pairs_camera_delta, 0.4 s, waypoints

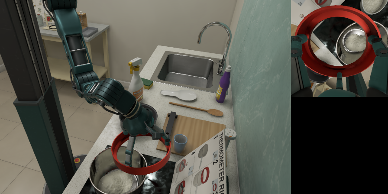R -18 170 722, 4 82 57, -99 10 -8, 148, tips 0 -93 145, 75 44 150, -78 45 148. Base. Camera 1641, 4 -81 -58

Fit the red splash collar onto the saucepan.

position x=-73 y=+23 z=-33 rotation rx=+0.4 ry=-4.9 rz=+0.4 thumb thumb_x=+0 thumb_y=-21 thumb_z=-14 index index_x=+19 index_y=+11 index_z=-12 middle middle_x=-17 middle_y=+10 middle_z=-12
